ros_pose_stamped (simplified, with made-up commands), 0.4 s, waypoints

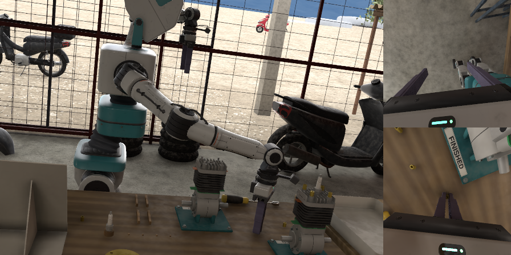R 501 -523 14, 0 0 -100, -52 -85 0, 9. L 324 299 416, 0 0 -100, 0 -100 0, 128. Base. Camera -4 -1716 638, 19 95 -24, 98 -16 14
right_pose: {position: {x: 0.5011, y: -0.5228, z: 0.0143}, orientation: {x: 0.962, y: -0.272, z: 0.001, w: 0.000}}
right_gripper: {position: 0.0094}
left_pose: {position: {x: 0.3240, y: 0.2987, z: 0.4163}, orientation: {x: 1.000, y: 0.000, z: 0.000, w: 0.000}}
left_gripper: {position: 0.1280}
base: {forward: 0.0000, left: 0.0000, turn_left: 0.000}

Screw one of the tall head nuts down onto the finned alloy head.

right_pose: {position: {x: 0.4659, y: -0.5015, z: 0.1479}, orientation: {x: 0.943, y: -0.332, z: 0.001, w: -0.002}}
right_gripper: {position: 0.0000}
left_pose: {position: {x: 0.3237, y: 0.2990, z: 0.4164}, orientation: {x: 1.000, y: 0.000, z: 0.000, w: 0.000}}
